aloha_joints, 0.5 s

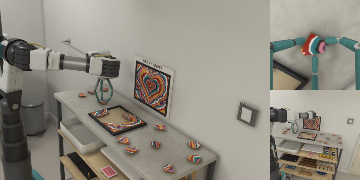R joints 85 46 -95 116 81 -83 71, 529 -166 23, 0 0 -100, 100 -1 0, 52, tips 0 -32 200, 28 17 200, -28 16 199. Torso joints 390. Base. Camera -549 -1445 792, 68 63 -38, 70 -72 6
[1.477, 0.811, -1.662, 2.019, 1.420, -1.453, 1.234, 0.30, 0.000, -0.032, 0.200, 0.028, 0.017, 0.200, -0.028, 0.016, 0.199, 0.390, 0.000, 0.000, 0.000]

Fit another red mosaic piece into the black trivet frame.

[1.474, 0.810, -1.667, 2.018, 1.415, -1.446, 1.235, 0.25, 0.000, -0.025, 0.200, 0.023, 0.014, 0.200, -0.023, 0.013, 0.199, 0.390, 0.000, 0.000, 0.000]
